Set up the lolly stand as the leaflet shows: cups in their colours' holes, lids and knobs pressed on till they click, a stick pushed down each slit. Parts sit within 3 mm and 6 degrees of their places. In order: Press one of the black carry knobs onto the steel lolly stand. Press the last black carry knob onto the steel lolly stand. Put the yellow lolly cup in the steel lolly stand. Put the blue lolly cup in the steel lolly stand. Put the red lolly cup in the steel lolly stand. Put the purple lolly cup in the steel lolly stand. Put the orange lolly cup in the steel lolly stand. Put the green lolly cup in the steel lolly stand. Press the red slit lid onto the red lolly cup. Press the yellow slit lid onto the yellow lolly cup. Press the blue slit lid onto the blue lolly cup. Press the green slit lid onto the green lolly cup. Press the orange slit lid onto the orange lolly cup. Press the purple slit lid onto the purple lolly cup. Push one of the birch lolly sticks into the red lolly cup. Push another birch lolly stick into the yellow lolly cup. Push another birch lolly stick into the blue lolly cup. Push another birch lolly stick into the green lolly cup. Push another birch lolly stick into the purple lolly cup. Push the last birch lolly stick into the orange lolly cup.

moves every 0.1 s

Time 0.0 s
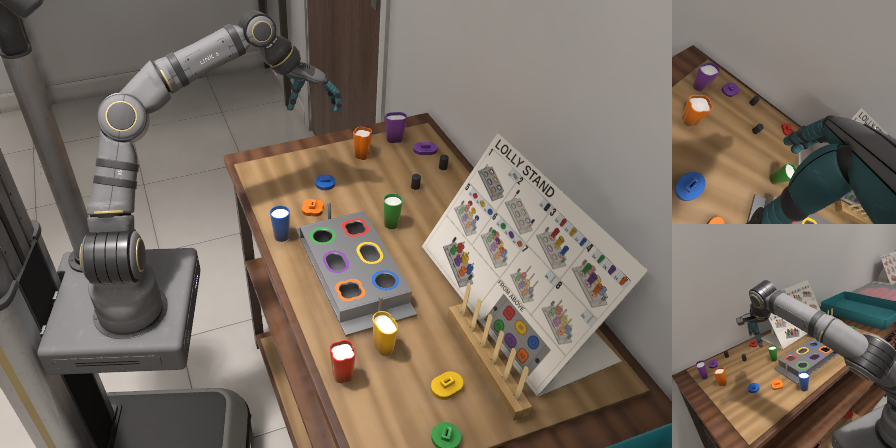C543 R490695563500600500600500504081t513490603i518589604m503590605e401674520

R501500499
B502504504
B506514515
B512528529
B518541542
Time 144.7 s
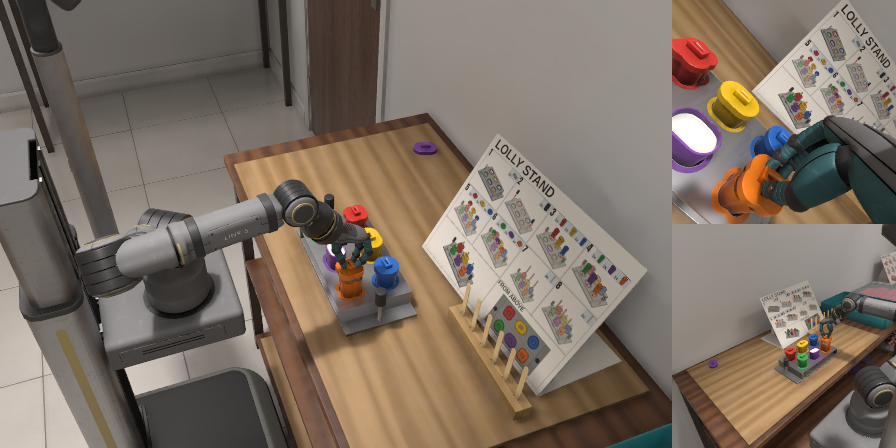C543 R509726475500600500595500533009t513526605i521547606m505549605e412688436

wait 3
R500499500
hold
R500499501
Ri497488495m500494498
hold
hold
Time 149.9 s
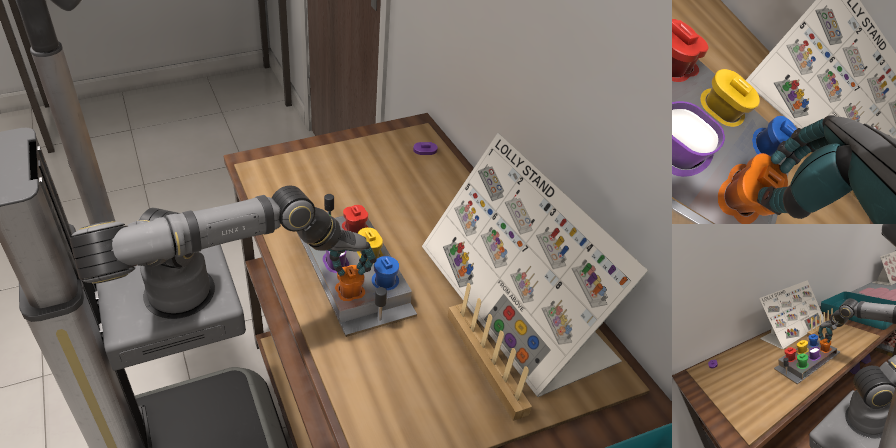C543 R509731475501600500598499521025t513520604i520558605m506557605e410683439

R500475500
R500471500
R501476501
hold
R501494501
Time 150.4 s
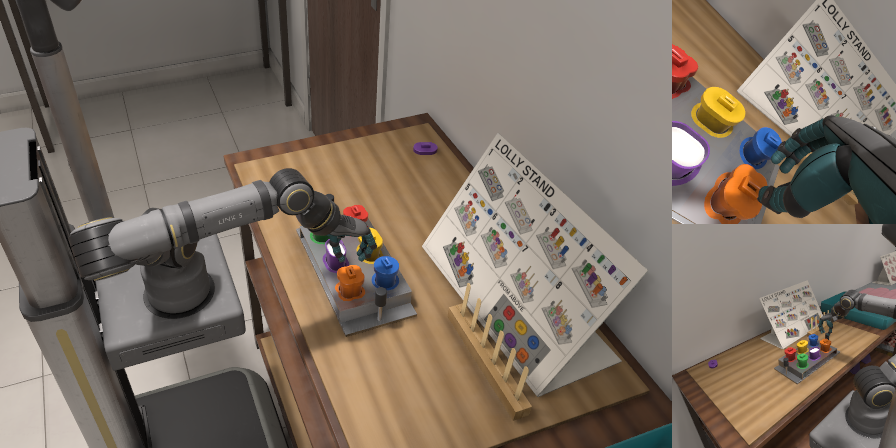C543 R509722475502600500598498521024t513521604i520558605m506557605e410682440

hold
hold
hold
B500504500
B500515500
B500531500
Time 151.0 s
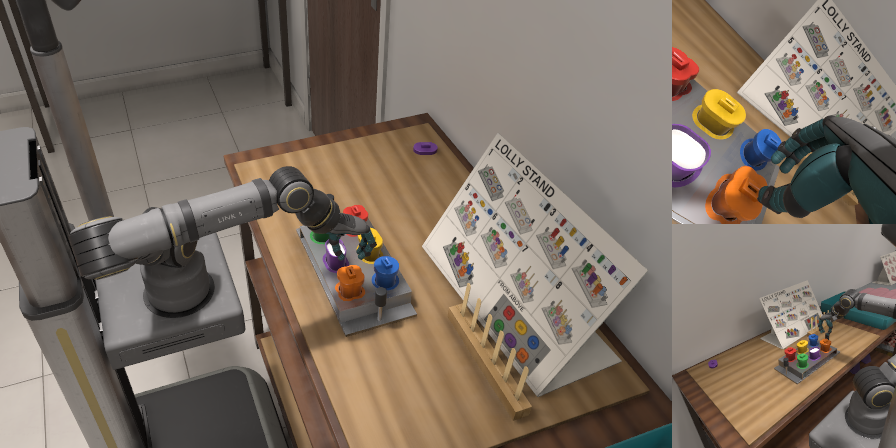C543 R508722476501600500598499521024t513521604i520558605m506557605e409682442

B501546500
B501555500
B501559500
B501556500
B501548500
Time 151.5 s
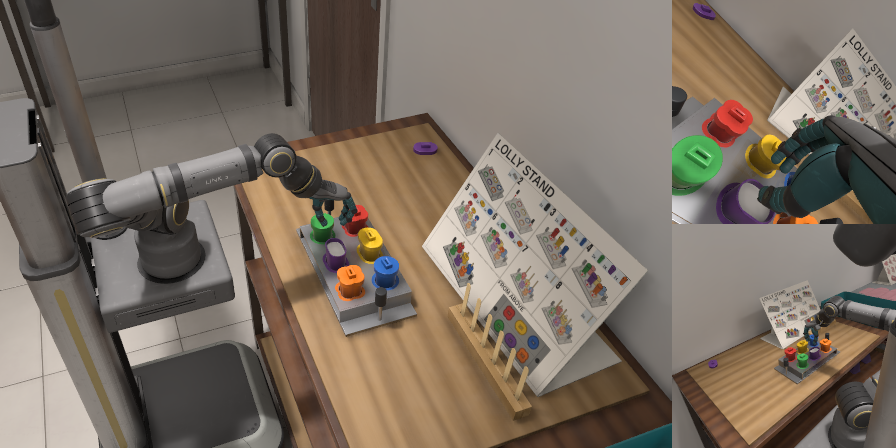C543 R500721502502600500598499521024t513521604i520558605m506557605e401682467

B500535500
B500519500
hold
hold
hold
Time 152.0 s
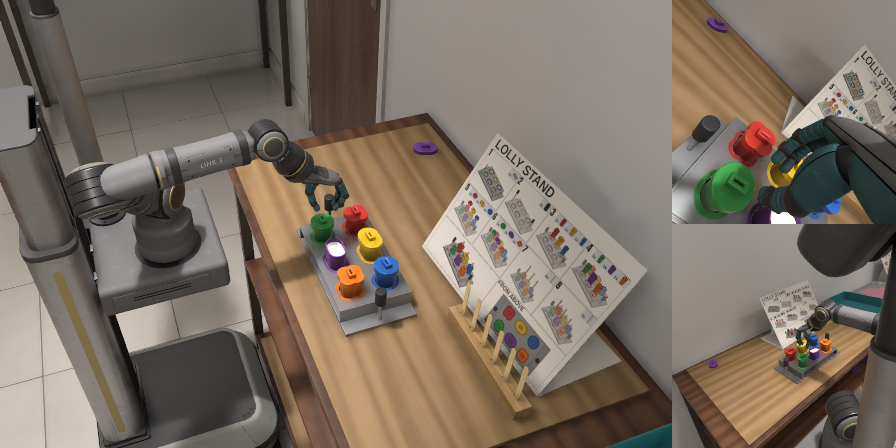C543 R497722511501600500598499521024t513521604i520558605m506557605e398682476

hold
hold
Rt500495501i500506501m499496497
Rt500485502i498517502m498485486
Rt500475500i497525500m499480471
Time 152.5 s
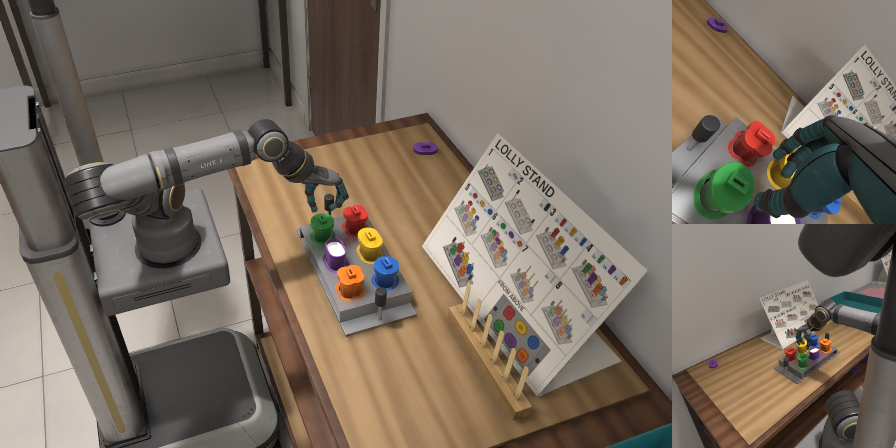C543 R497721511502600500598499521034t513512606i519569607m504547596e398682476

Rt500474498i494524497m501485464
Rt500482497m501496476
Ri496507498m501499489
Rm500500495
hold
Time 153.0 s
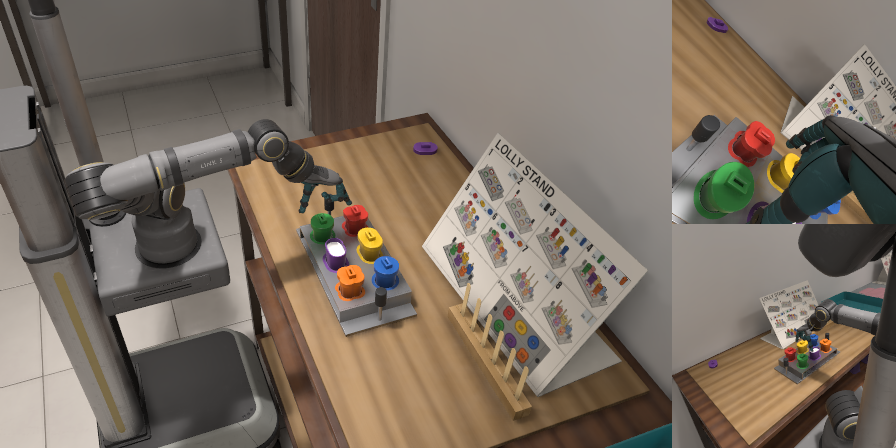C543 R497721511502600500598499521060t513490603i513588604m505537564e398682476

R503500503501500500500t500507501i500497501
R509501512506502501500t500513501i500492501m500500499
R517502523511503502500t500515501i500488501
R527503538514504503500t500512500i500490500
R534504548515504503500t500511500e544490509
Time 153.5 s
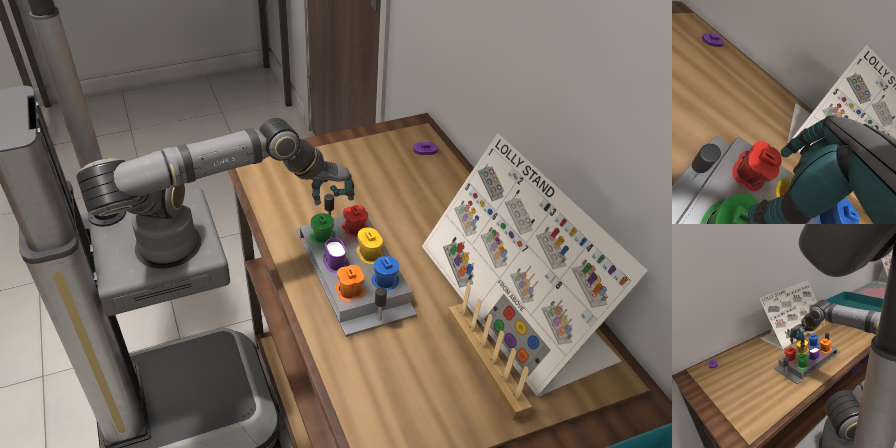C543 R502722519499599511598499518036t513506605i513574606m505537563e403681477

R539504555516504503500t500506500i500494499
R540505557516504502500t500505500i500492500
R540506558515503502500t500504500i500498500m500500499
R539507559514503501500t500499500i499500500m500500499
R539507559514503501500t500498500i500500499m500499500
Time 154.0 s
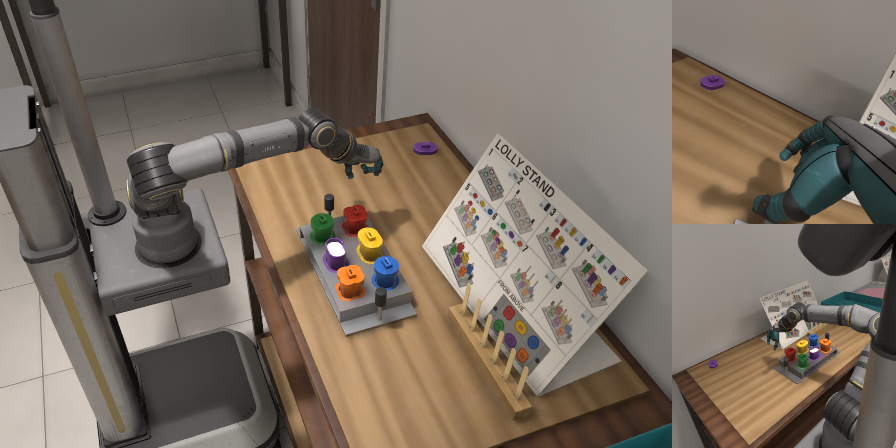C543 R519724543497595532599499513028t513512605i513569606m505537562e424677483

R540507559514504501500t500505499i500492499m500500499e549505525
R540508558514504501500t500502500i500498500m500500501e548510526
R540509558514504501500t500504500i500496500m500501500e548513528
R539510558513504500500t500499500i500501500m500500501e545515530
R539511558514504500500e544518533
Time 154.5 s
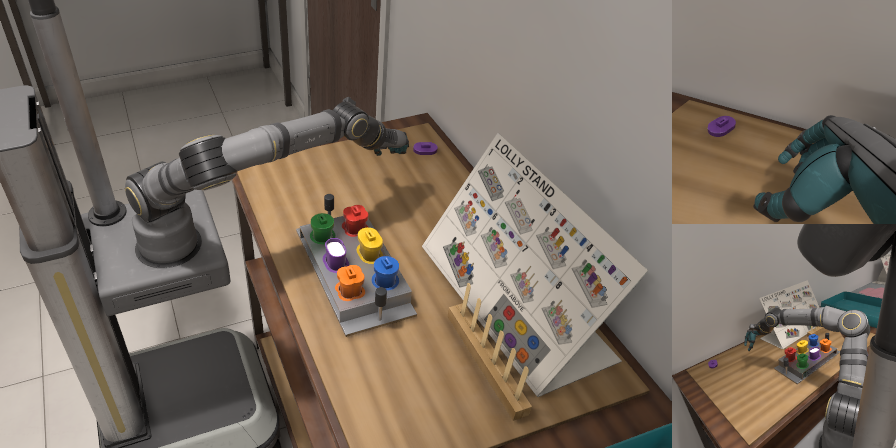C543 R535727567497587550600499508024t513514604i513565605m505537562e444681494

R539513558514504500500e542522535
R539514558514504500500e540526537
R538516557514504500500
R538518557514504500500
R537521556515504500500
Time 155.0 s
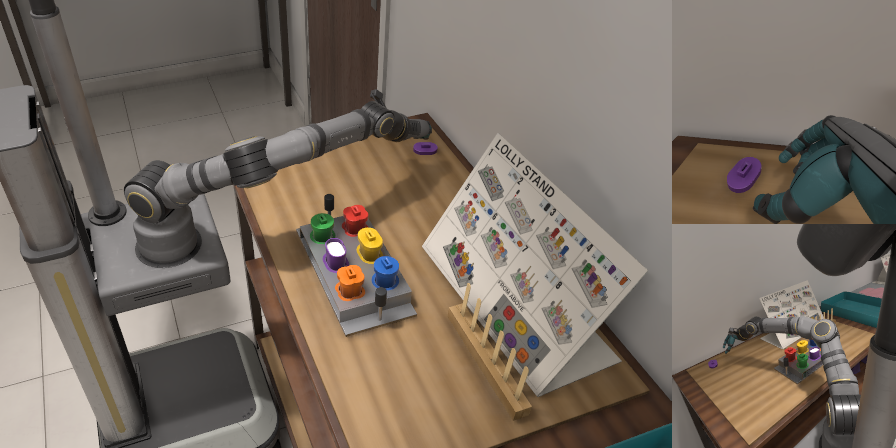C543 R551733591499575566600499503025t513513604i513565605m505536563e461692509

R535526553516504499500
R529532543516504499500
R522533531513504499500
R513524517509503499500
hold
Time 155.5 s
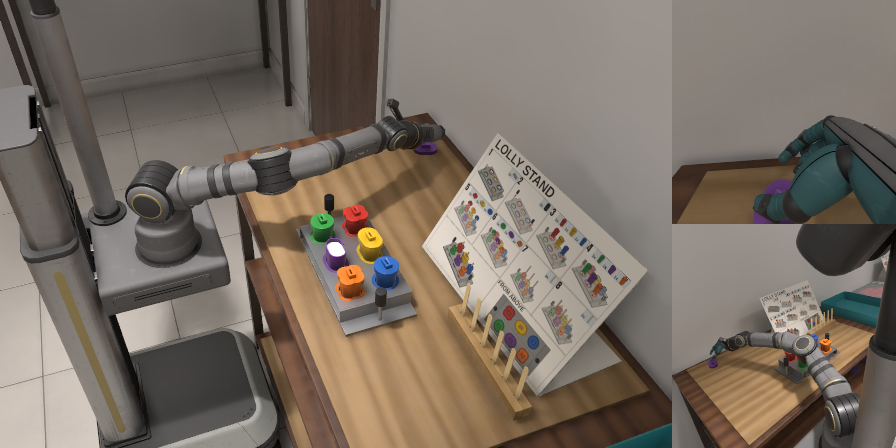C543 R561744606503562578600498498025t513513604i513565605m505536563e470708523

hold
hold
hold
R499507500500501500500t500501500i500499500
R499514500t500505500i500495500
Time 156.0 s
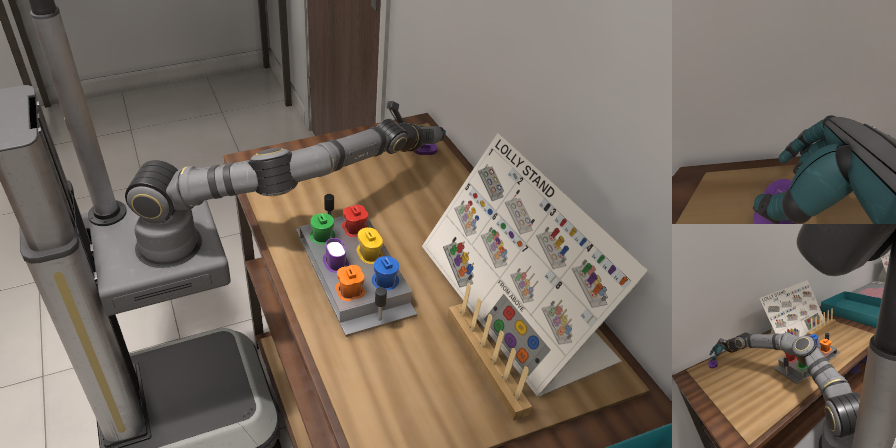C543 R562745606504562579600498497024t513514604i513565605m505536563e470709523

R499520500
R499519499t500504500i500496500
R500515499t500504500i500496500
R500510499i500496500
Rt500504500i500496500
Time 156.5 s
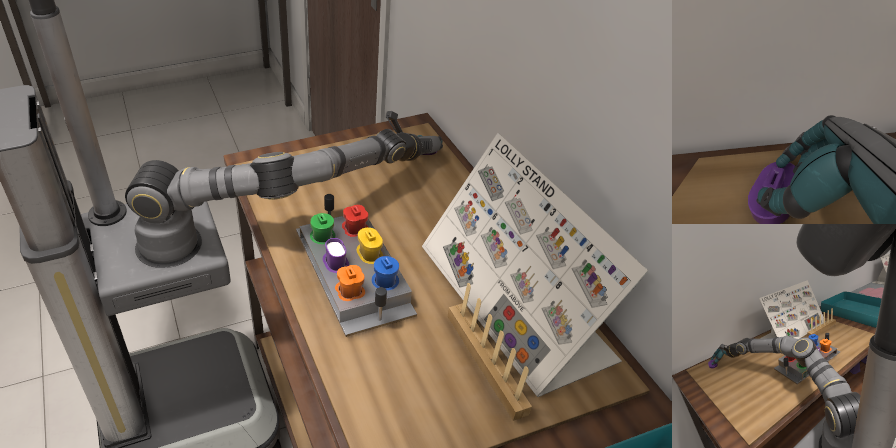C543 R561752606504562579600498497015t513520604i513558605m505536563e471711523

Rt500504500i500496500
Rt499504500i500496500
Rt499504500i500501500
Rt499500500i500499500
R499498500t499504499i501495499m500500499
R497487499t499507498i501490498m500500497
R492473497t499510497i501488497
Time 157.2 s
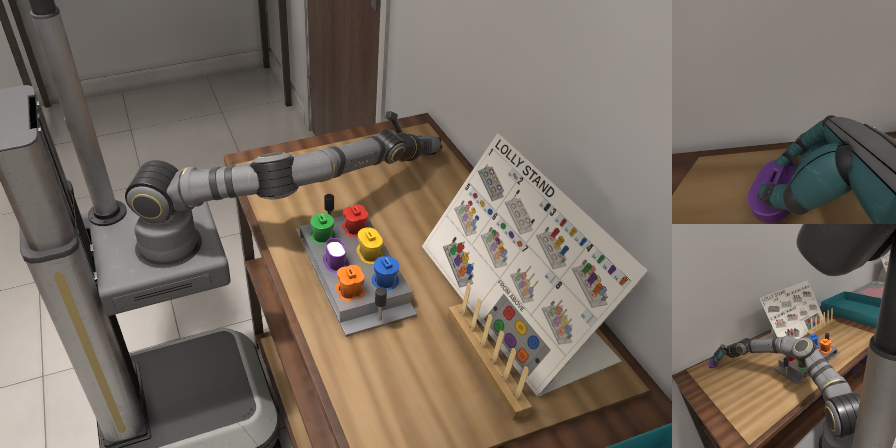C543 R561751606504562579600498497011t514523604i513556605m505536561e470711523

R479462493t500506498i501493498m500500497
R466458488t500504499i500496499m500500497
R453462484t501504499
R447467481t501506499i501495499m500500497
R443472480t501507498i501494498
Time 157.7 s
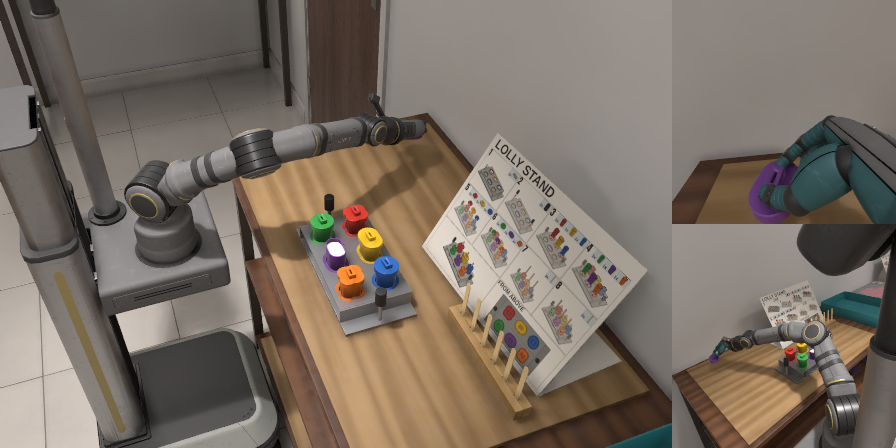C543 R548736602505561579600497496011t513523604i513555605m505537557e461690515

R442476479t501508498i501492498m500500497
R441478480t501509498i501491498
R444482482t501510498i501490498
R455488487m500501498
R469495492500499501500
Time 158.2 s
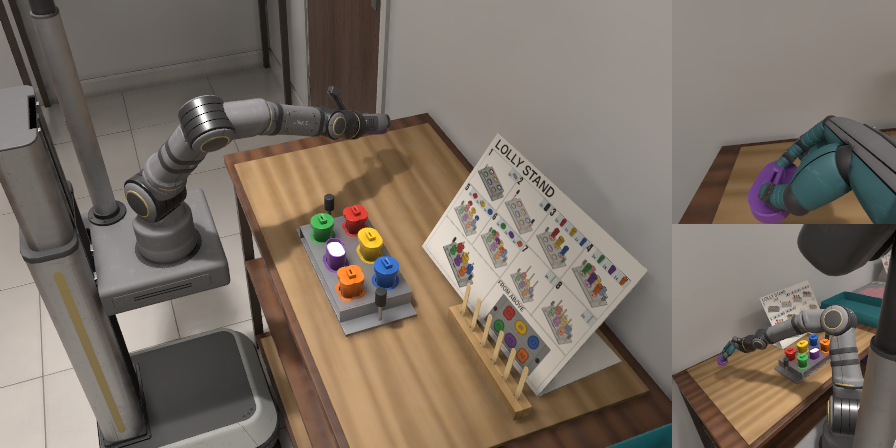C543 R525727594505561579600497496010t514523604i512555605m505537554e441670510

R484499497i502490497
R493500499
Rt500506498i501494498
Rt500504499i500497499m500500501
Rm500500502
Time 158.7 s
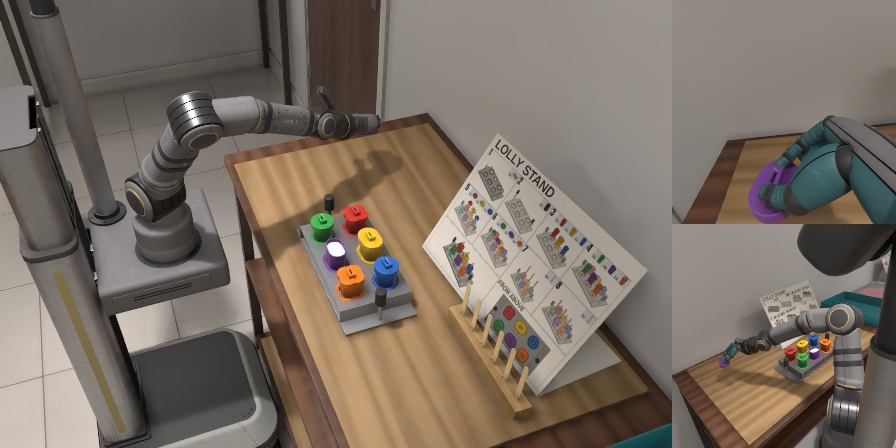C543 R521727593504561579600498497011t514523604i513555605m505538553e438669509

hold
Rm500500502 B500498500
B500491500
B500481500
B500470500
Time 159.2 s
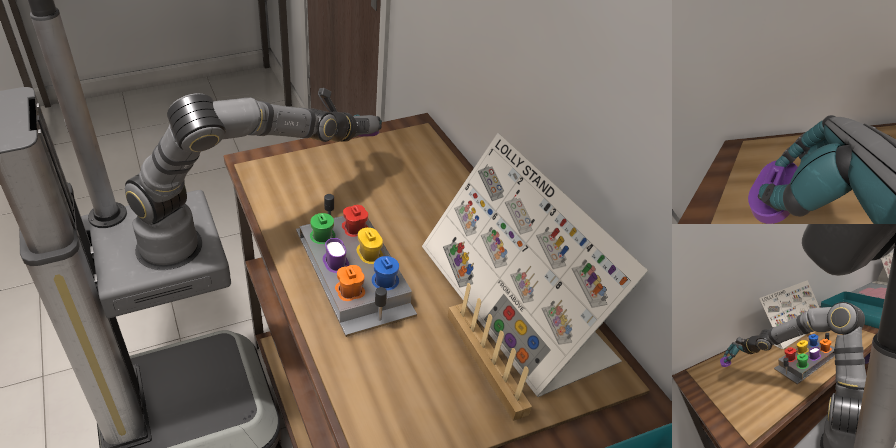C543 R522727590504562579600498497011t514523604i513556605m505537555e439669506

B500461500
B500452500
B500444500
B499437500
B499433500
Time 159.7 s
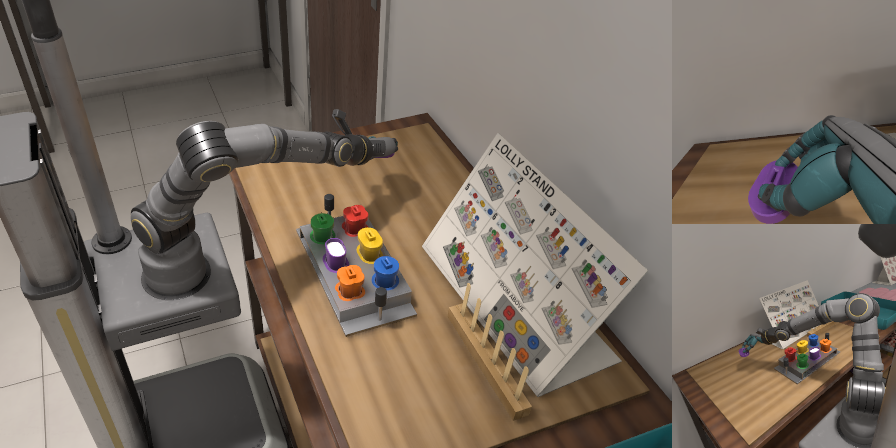C543 R530727566504561579600498497011t514523604i513556605m505537555e447669482

B499429500
B500427500
B500426500
B500428500
B500431500
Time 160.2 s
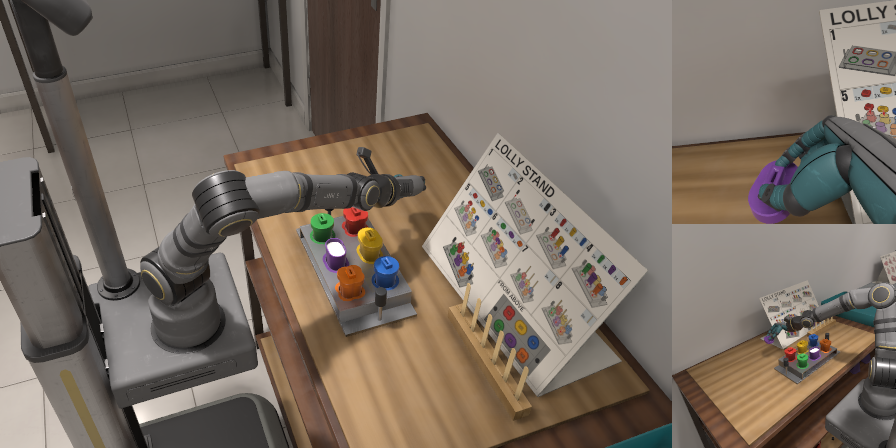C543 R542727531504561579600498497011t514523604i513556605m505537555e459669448

B500436500
B499442500
B499449500
B500457500
B500466500
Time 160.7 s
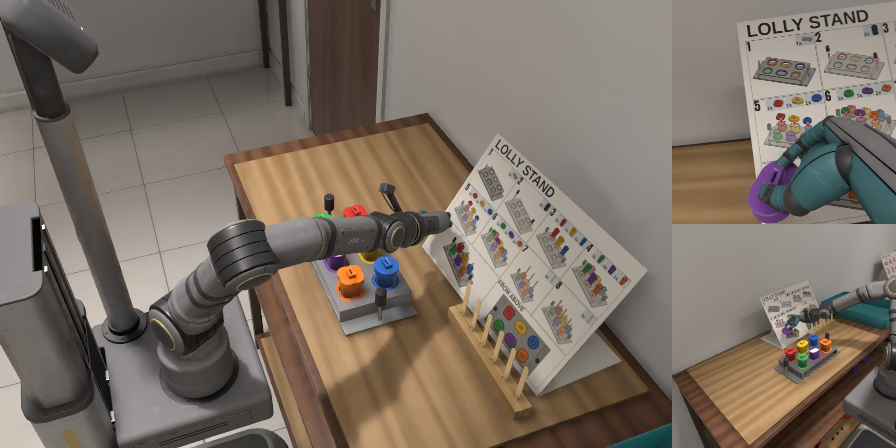C543 R552727504504561579600498497011t514523604i513556605m505537555e469669421

B500476500
B500487500
hold
hold
hold
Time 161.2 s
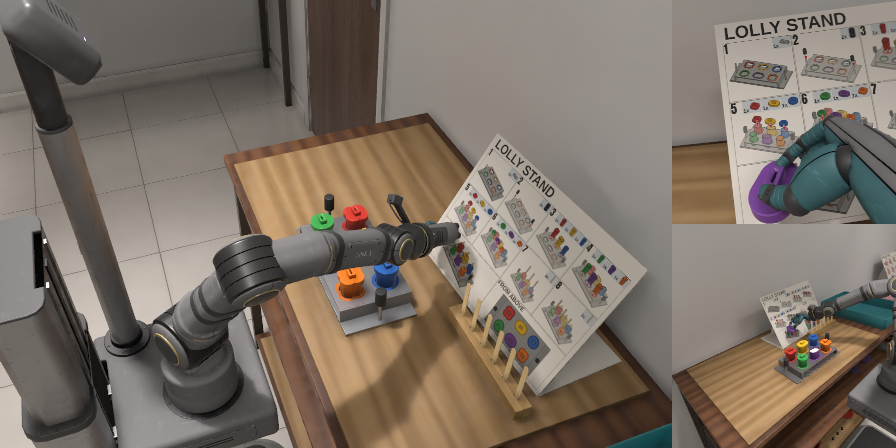C543 R554727499504561579600498497011t514523604i513556605m505537555e471669415

hold
hold
R498500500500494500500
R496500500500489500500
R493498499500482500500
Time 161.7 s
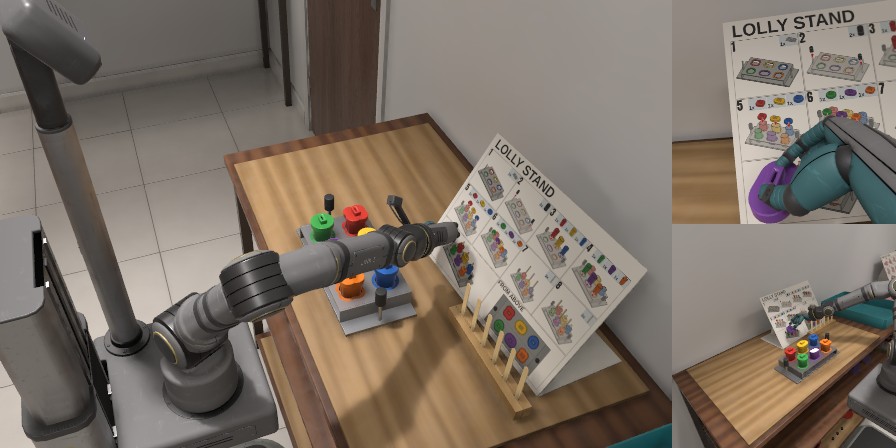C543 R553727499498562579600498504011t514523604i513556605m505537555e474672410

R489496498500479500500t501504499i501495499
R486494497500476500500
R482494496501475500500t501506499i501494499
R480494497501475500500i501493498m500500499e518556478
R478495497501475500500t501508498i501492498e512539489
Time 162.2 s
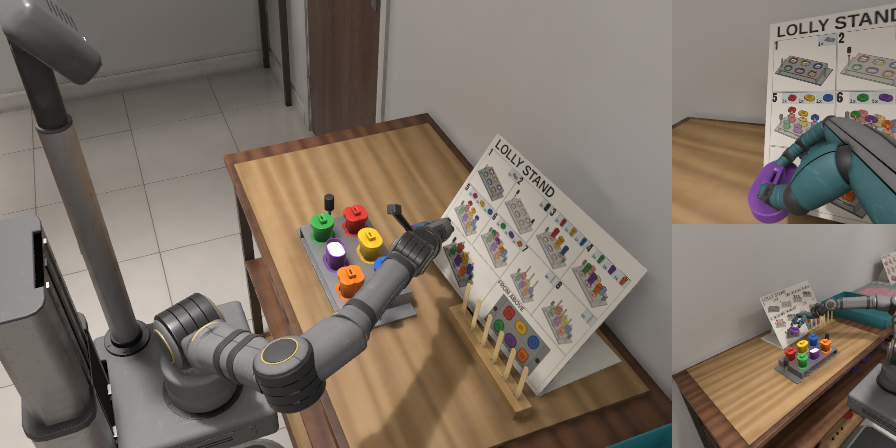C543 R545725498473562574593498536011t514523604i513555605m505537555e484698392

R477495498500475500500t501509498i501491498m500500498e509524497
R476496499500475500500t501510497i501491497e508515502
R475496500500475500500e507508505
R474496500500475500500t500511497i501490497e507502508
R474496499500475500500t500509498i501491498e507498510
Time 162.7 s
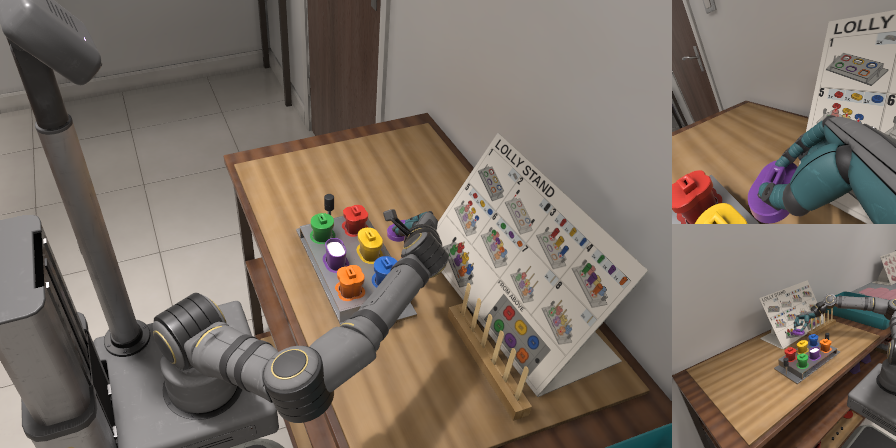C543 R534724497449562560575498566010t514523604i513555605m505537553e487705392

R474496499500474500500t501510498i502490498e506494511
R474497499500475500500e507492513
R474497499500475500500t500507498i501493498e507490515
R474497500500475500500t500504499i500495499e507491516
R474498500500475501500m500500501e509496517
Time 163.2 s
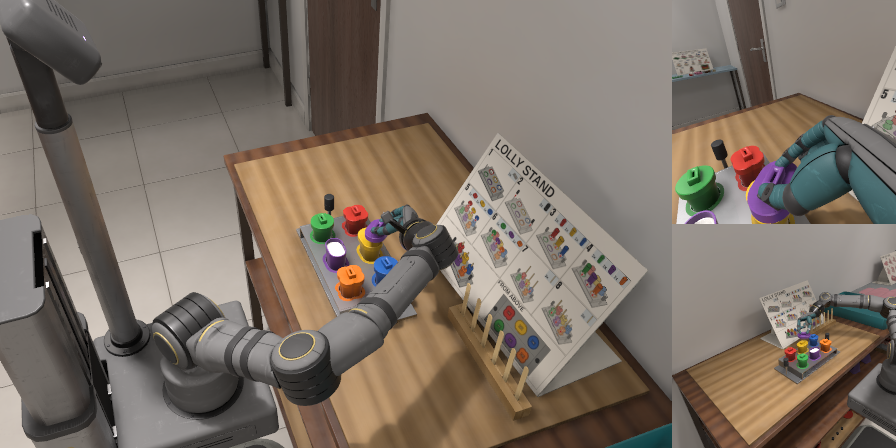C543 R523722496432562538547498588011t514523604i513555605m505537553e490702397

R474498500500475500500m500500502e508494518
R474499500500475500500i501495499e509496519
R474499500500475500500
R475500500500475500500
R476502500499476500500
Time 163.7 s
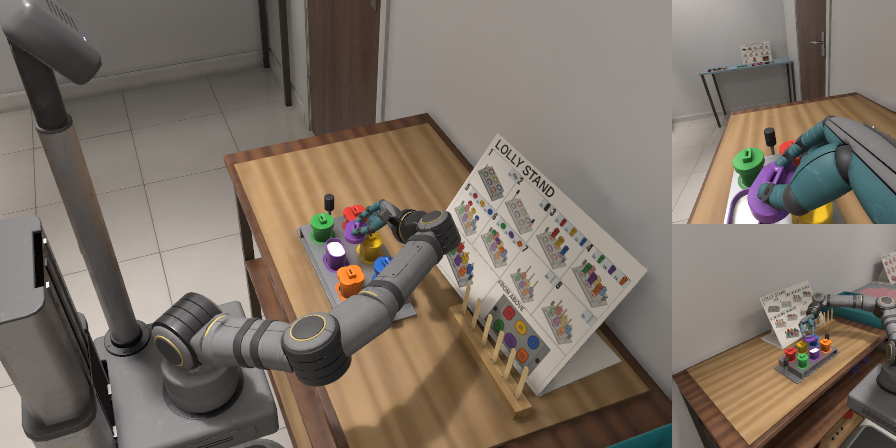C543 R512722496423562513514497599011t514523604i513556605m505537555e494701404

R476503500499475500500e509497524
R478505500499475500500e509497526
R480506501500476500500
R485509501500478500500
R489511501500481500500
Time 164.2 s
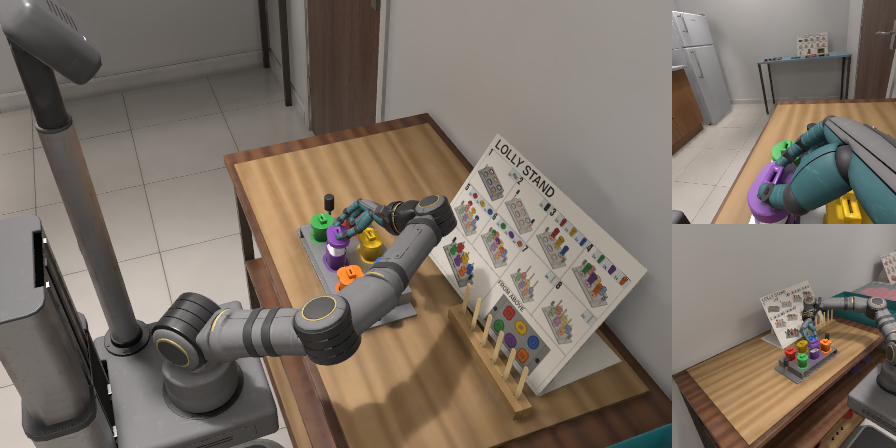C543 R503725495423562486481498598011t514523604i513556605m505537555e498701414

R494508500500487500500
R497504500
hold
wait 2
R501501500500499501500
R501503499501498502500e501500504
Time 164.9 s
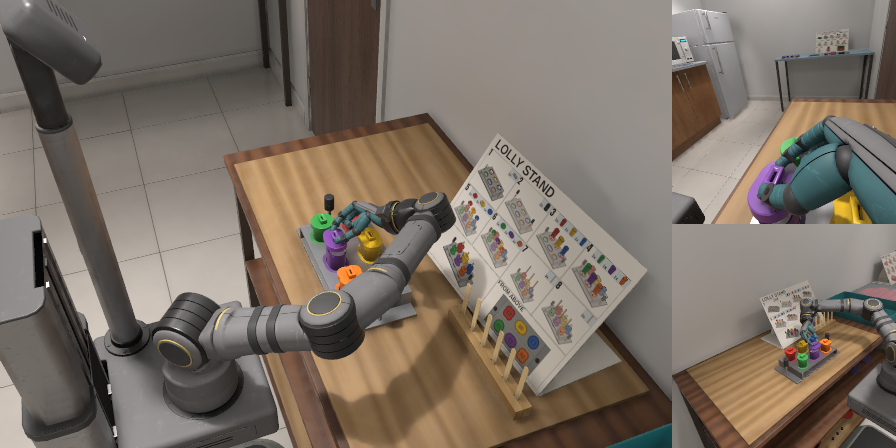C543 R502727495424562479472498596011t514523604i513556605m505537555e500703418

R501506499501498503500e501500504
R501507499e500498503
R500507500e500498502
R500507500
R500506500
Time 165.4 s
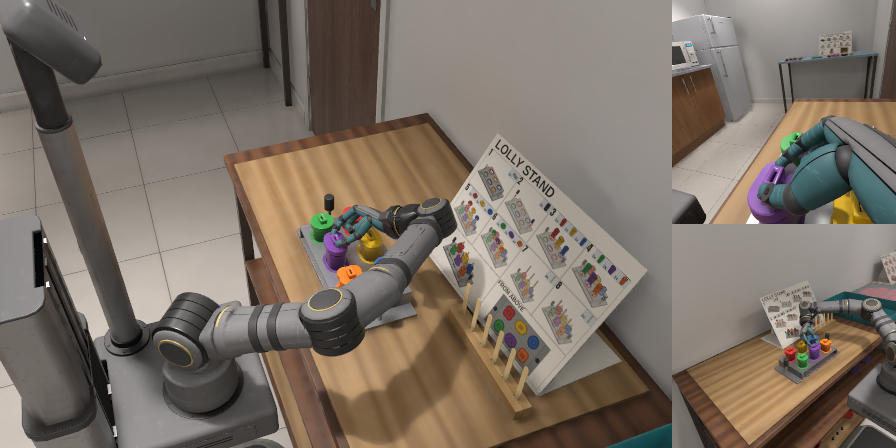C543 R503729495423560479471496595011t514523604i513556605m505537555e500703419

R500506500
R500507500
R500507500
R500507499t499504499m500500501
R501507499
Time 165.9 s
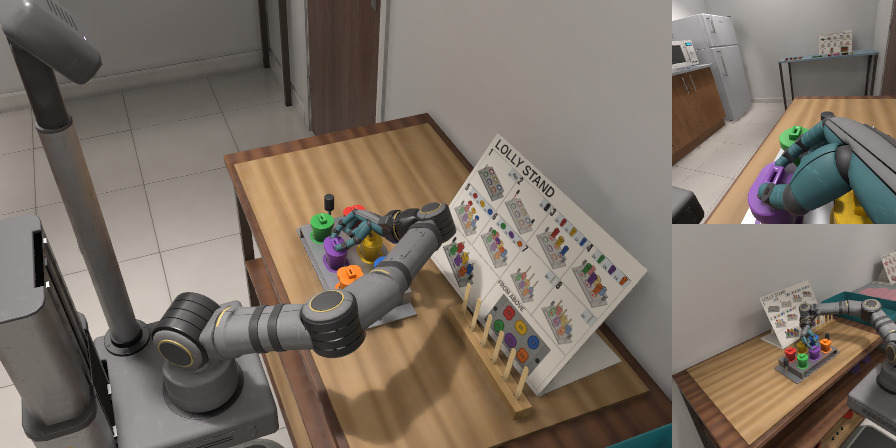C543 R503732495423560478470496595011t514523604i513556605m505537555e500704419

R501506499
R500507500t498505499i500493498e500499501
Rt497506499i500492498m500500499e499497501
R500506500t497508499i500491498e498494502
R501500499500500500500t497510498i501490497m500500498e500501499
